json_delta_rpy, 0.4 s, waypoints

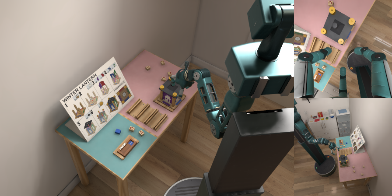R 454 126 232, 24 8 -97, -68 -70 -22, 70, tips 0 -43 152, 37 21 153, -37 22 152. Base. Camera -589 433 1469, 62 -7 -78, -10 -99 1

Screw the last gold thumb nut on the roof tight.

{"arm": {"position": {"x": -11.2, "y": -3.2, "z": 15.1}, "rotation": {"roll": 0.0, "pitch": -3.8, "yaw": 3.2}, "thumb": {"thumb_x": 0.0, "thumb_y": -0.2, "thumb_z": 0.0}, "index": {"index_x": 0.1, "index_y": 0.4, "index_z": 0.0}, "middle": {"middle_x": -0.2, "middle_y": -0.1, "middle_z": -0.1}}, "base": {"forward": -0.2, "left": 0.0, "turn_left": 0.0}}
